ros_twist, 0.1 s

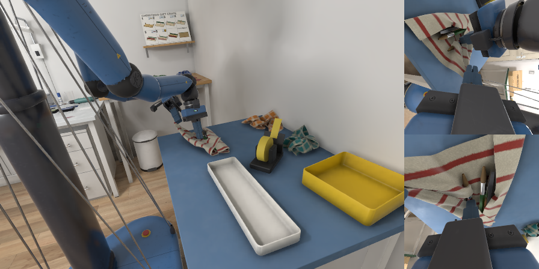R 420 80 28, 6 -30 -95, 98 22 0, 0. L 349 171 83, 11 -88 -47, -45 -47 76, 2. Base. Camera 275 -688 397, 18 89 -42, 97 -24 -10

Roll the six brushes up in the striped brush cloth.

right_twist: {linear: {x: -0.001, y: -0.005, z: 0.002}, angular: {x: 0.00, y: 0.00, z: 0.00}}
right_gripper: {position: 0.000}
left_twist: {linear: {x: 0.000, y: 0.000, z: 0.000}, angular: {x: 0.00, y: 0.00, z: 0.00}}
left_gripper: {position: 0.000}
cmd_vel: {linear: {x: 0.000, y: 0.000}, angular: {z: 0.00}}
